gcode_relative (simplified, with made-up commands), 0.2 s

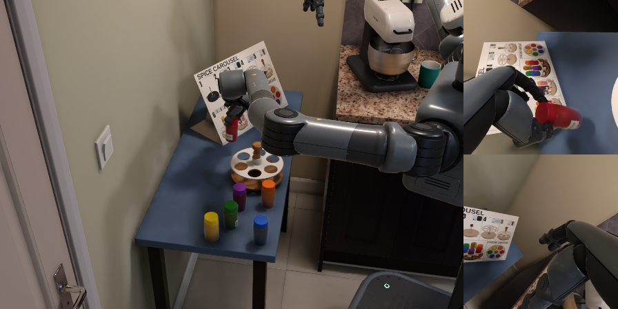R 532 -219 423, 0 0 -100, 64 -77 0, 96, tips 17 -13 122, 29 106 123, 6 107 125, -18 107 121. L 689 2 132, 38 2 -93, -4 100 1, 15, tips 16 -25 123, 26 -70 124, 6 -44 67, -13 -41 58. Camera -72 1255 1059, 42 -69 -59, -86 -51 -1

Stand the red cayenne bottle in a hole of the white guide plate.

T1 G91 G1 X0.0 Y-0.1 Z0.0
T2 G91 G1 X-9.5 Y2.8 Z7.9 A0.0 B0.3 C11.6 S0.1
